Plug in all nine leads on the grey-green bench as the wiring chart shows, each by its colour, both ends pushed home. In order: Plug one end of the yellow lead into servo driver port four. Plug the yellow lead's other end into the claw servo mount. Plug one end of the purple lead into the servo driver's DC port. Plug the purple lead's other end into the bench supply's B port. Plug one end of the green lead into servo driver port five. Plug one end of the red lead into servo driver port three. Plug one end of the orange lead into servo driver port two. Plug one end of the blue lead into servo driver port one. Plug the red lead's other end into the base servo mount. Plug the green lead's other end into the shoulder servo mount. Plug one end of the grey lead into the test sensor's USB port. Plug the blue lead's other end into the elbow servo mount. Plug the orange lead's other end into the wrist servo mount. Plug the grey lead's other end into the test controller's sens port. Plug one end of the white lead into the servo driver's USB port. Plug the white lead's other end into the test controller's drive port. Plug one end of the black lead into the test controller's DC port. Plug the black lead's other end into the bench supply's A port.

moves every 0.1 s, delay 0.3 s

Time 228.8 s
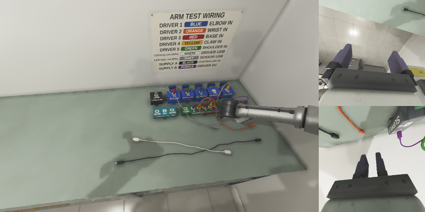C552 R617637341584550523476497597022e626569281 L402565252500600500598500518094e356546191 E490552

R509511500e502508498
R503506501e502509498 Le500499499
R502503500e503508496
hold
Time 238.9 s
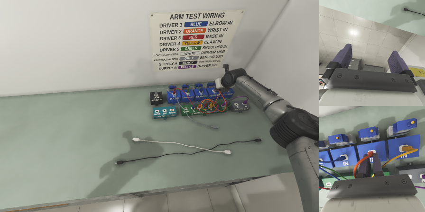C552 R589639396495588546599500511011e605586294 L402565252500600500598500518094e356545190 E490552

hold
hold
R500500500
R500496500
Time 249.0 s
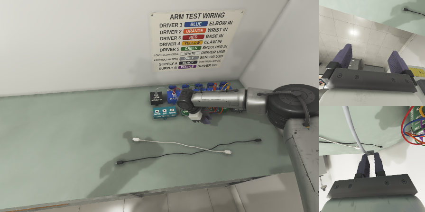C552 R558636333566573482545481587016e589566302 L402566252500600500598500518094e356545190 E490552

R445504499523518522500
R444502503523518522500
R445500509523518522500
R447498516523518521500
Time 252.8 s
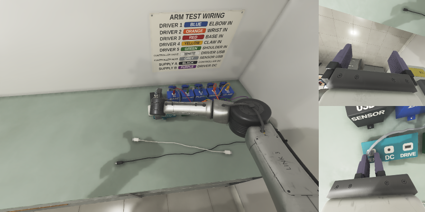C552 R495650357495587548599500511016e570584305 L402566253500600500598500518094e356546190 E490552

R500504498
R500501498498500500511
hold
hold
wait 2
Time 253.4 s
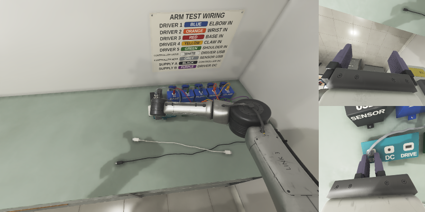C552 R495650356495588548599500511016e570585305 L402566253500600500598500518094e356546190 E490552

hold
R500498500
R501493496
R501486492499501501500e506489501
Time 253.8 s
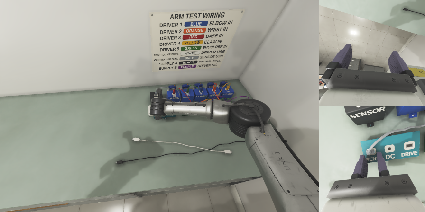C552 R495650356495588547599500511027e570585305 L402565252500600500598500518094e356545191 E490552

R501480488494505505500
R500478485489511509500
R499482482484516514500
R497486481481519517500
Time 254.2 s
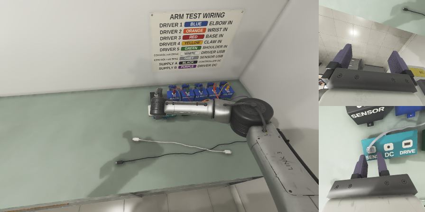C552 R495646354494589546600502510027e572582305 L402565252500600500598500518094e356545191 E490552

R497491480480520519500
R496493478480521519500e516509496
R495497477479521519500
R494499477479521519500
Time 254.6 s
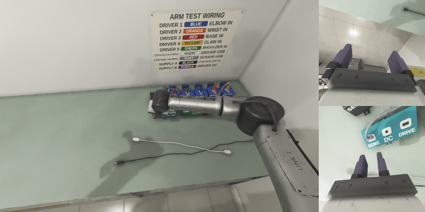C552 R495640348486594530598518488027e577582304 L402565252500600500598500518094e356545191 E490552

R493502478479521519500
R493502479480521519500
R492503479480520519500
R492504480480520519500
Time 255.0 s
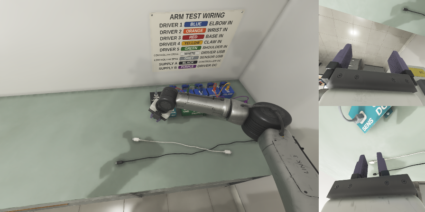C552 R493638338466594509581534453027e584587302 L402565252500600500598500518094e356545190 E490552

R492506480479521519500e516524487
R492506481479521519500e517524485
R492507483480521519500e515526484
R491507485481520519500e513527483
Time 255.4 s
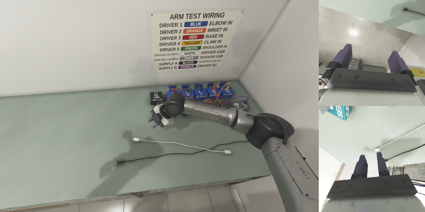C552 R490639330443582497553534422027e591597298 L402565252500600500598500518094e356545190 E490552

R491509487482518518500e510526483
R490510489484516516500
R488514491488512511500
R487518493492508507500
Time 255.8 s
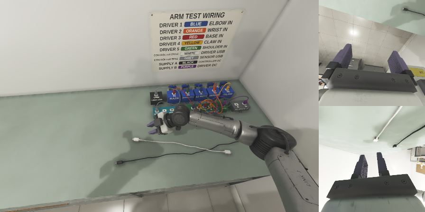C552 R486641323422563496519518403027e597607291 L402565252500600500598500518094e356545191 E490552

R489516497496504504500
R493512499
R496506500
R498503500
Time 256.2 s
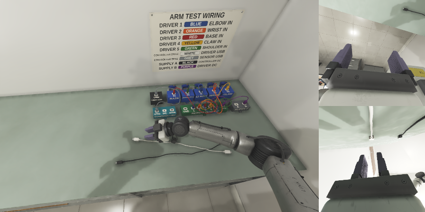C552 R482647319412548501499501400027e597616286 L402566252500600500598500518094e356545191 E490552

hold
hold
hold
R495501500500502500500
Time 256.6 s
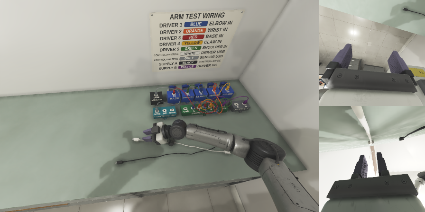C552 R480650318412547502498500400027e595619286 L402566252500600500598500518094e356545191 E490552

R488502500500503500500
R479504499500505500500
R475507500500507500500
R477511500500506500500
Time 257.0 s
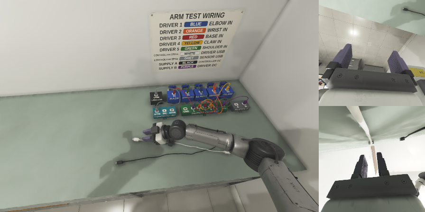C552 R478651318412547503497500400027e594619286 L402566252500600500598500518094e356545191 E490552

R483514501
R491511501
R497508501
Re499499501
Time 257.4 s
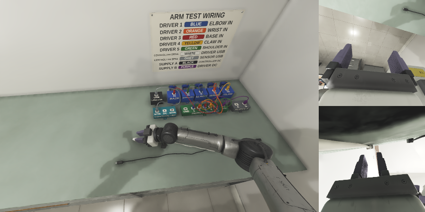C552 R469654318412547509489500401027e587621287 L402566252500600500598500518094e356545191 E490552

R500503500
hold
hold
hold
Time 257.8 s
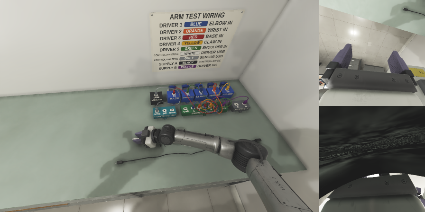C552 R467657319412547510489500401027e584623287 L402566252500600500598500518094e356545191 E490552

R500500500500500500473
hold
hold
hold
hold
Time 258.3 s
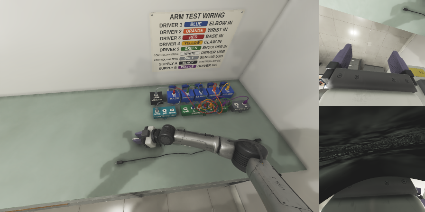C552 R467657319412547510489500401026e584623287 L402566252500600500598500518094e356545191 E490552

hold
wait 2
R500491500
R501481500
R505466501502498498500
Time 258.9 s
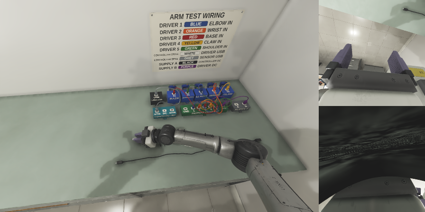C552 R467657319412547510489500401016e584623287 L402566252500600500598500518094e356545191 E490552

R511458503504495496500e513474513
R523460506510489490500e518461517
R534471508516483484500
R541482509519479481500
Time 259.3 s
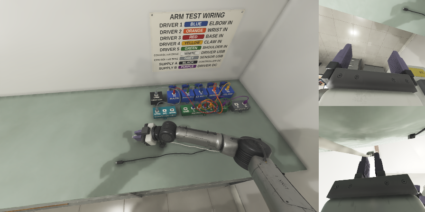C552 R470645319413549509492503400016e587617290 L402565252500600500598500518094e356545191 E490552

R543491509519477480500
R543497509519477480500
R544499510519478479500
R545501509519478479500e515473501
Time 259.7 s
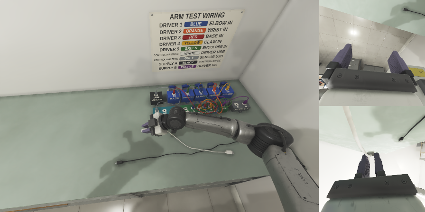C552 R483636322424565502517523404016e594604294 L402565252500600500598500518094e356545190 E490552

R545502509520478479500e516475499
R545503509520478480500e517477497
R544503510519478480500
R544502513519478479500
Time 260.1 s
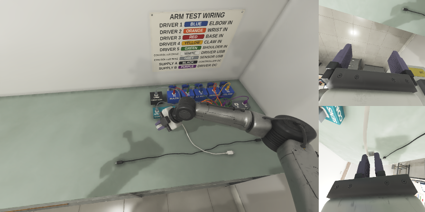C552 R503636326448585503558538428016e603591294 L402565252500600500598500518094e356545190 E490552

R543501516520478479500
R540498520520479480500
R537495525520479480500
R532492532519479480500e505483499
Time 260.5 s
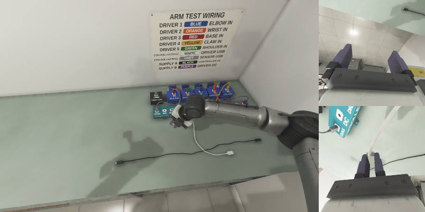C552 R519637331468594514583535456016e608585293 L402565252500600500598500518094e356545191 E490552

R526491537519479481500e499485502
R520493543517482483500e495490504
R516498545513486486500e491495506
R510509538507492492500e490501506
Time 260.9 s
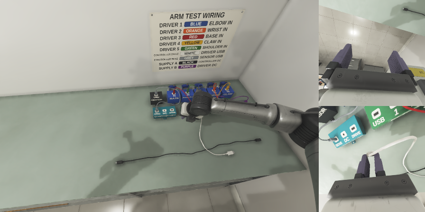C552 R533635342487593534598516492016e612579292 L402566252500600500598500518094e356546191 E490552

R505518528
R501520515501500500500
R499515507
R499508503
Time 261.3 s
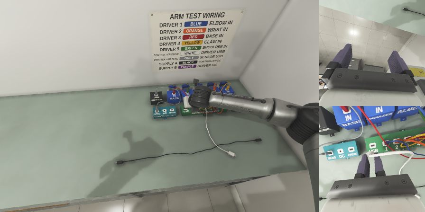C552 R539635359495589546599500511016e609576293 L402565252500600500598500518094e356545190 E490552

R500504502
hold
hold
hold
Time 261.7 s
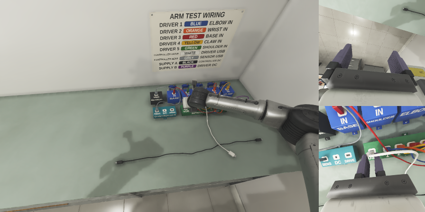C552 R539641362495588547599500511016e606579295 L402565252500600500598500518094e356545191 E490552

R499505500
R499509500
R499512499
R500511499
R501510500
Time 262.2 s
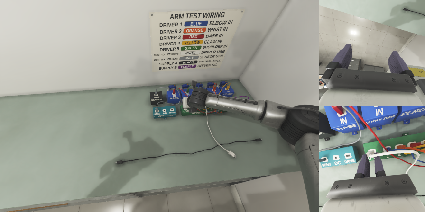C552 R539642362495588547599500511016e606580295 L402565252500600500598500518094e356545191 E490552

R500508501
R500508500
R500508500500499500500
R500506500
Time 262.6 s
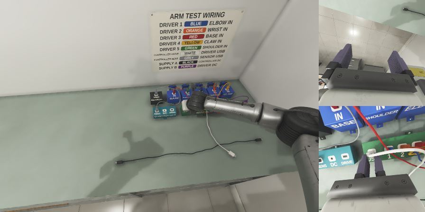C552 R539646362495588547599500510016e605582295 L402565252500600500598500518094e356545191 E490552

hold
hold
hold
R500504499
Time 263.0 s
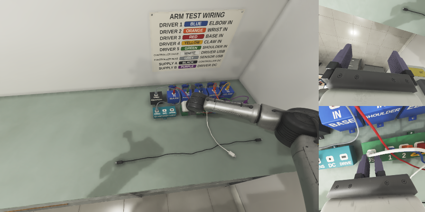C552 R539648362495588547599500511016e605583295 L402565252500600500598500518094e356545191 E490552

R500505499
R500507498
R500508498
R500509498
R500511498
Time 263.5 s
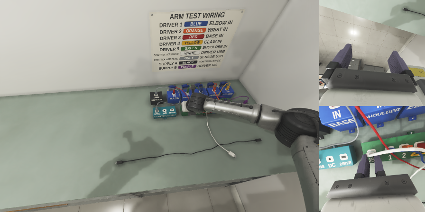C552 R539648362495588547599500511016e605584295 L402565252500600500598500518094e356545190 E490552

hold
hold
hold
R500503498
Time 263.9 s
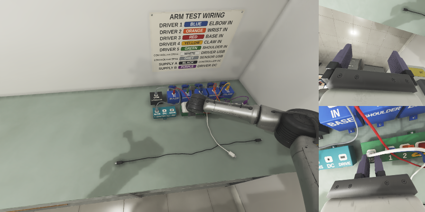C552 R539650362495588548599500511016e605584294 L402565253500600500598500518094e356545190 E490552

R500501498498500500511
R500500498
hold
hold
hold
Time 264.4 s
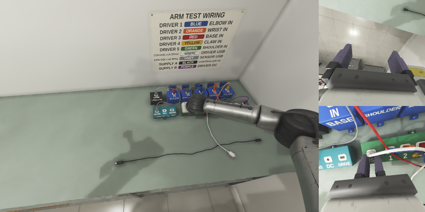C552 R539650362494588547599500511016e605584294 L402565252500600500598500518094e356545190 E490552

hold
R500499500
R501494496
R502487492e505489499
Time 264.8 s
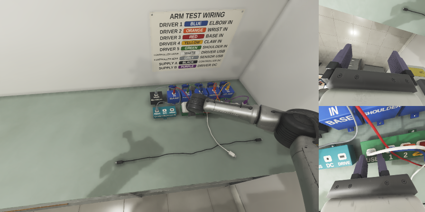C552 R539650361494588546599500511027e605584295 L402565252500600500598500518094e356545191 E490552

R505477484496499498500
R508472477491496495500
R513476471483493491500
R518483468476490488500
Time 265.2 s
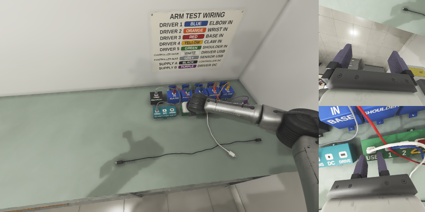C552 R539647360495588546599500511027e607583294 L402565252500600500598500518094e356545191 E490552

R521490467472489486500
R524494467471489485500
R525497467471489485500
R526498468471489485500
